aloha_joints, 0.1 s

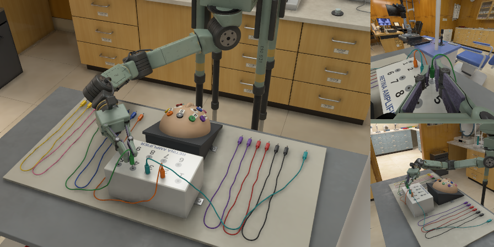R joints 53 76 -64 74 -64 48 -46, 961 -34 171, 64 73 -23, 75 -66 0, 11. Torso joints 618. Base. Camera 1649 409 896, -73 -30 -62, -37 93 -2
[0.925, 1.328, -1.111, 1.295, -1.113, 0.838, -0.801, 0.09, 0.618, 0.000, 0.000, 0.000]

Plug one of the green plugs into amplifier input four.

[0.927, 1.323, -1.110, 1.299, -1.114, 0.835, -0.805, 0.00, 0.618, 0.000, 0.000, 0.000]
